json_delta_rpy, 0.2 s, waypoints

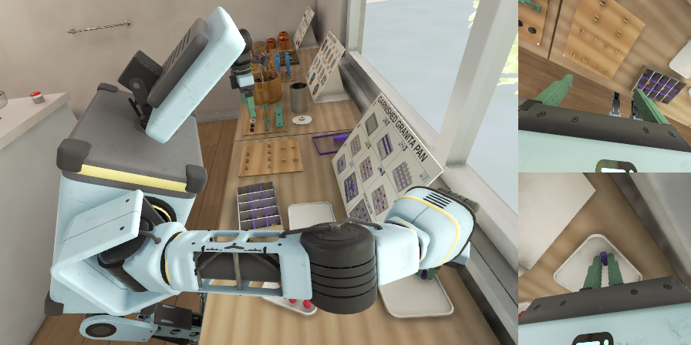R 653 -314 23, 0 0 -100, 70 -72 0, 12. L 391 301 257, 1 0 -100, 0 -100 0, 110. Base. Camera 254 -605 659, 12 79 -60, 96 -24 -13

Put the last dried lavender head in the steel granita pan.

{"right": {"position": {"x": 0.0, "y": -0.2, "z": 0.1}, "grip": 0.08}, "base": {"forward": 0.1, "left": 0.0, "turn_left": 0.0}}
